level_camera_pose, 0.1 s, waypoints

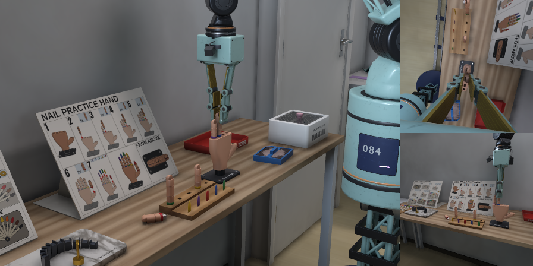R 61 419 1656, 0 100 0, -82 0 57, 16. Camera 623, 0 28 96, 100 0 0
R515605664500600500418500557016

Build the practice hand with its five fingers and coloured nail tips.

R515608664500600500418500557000
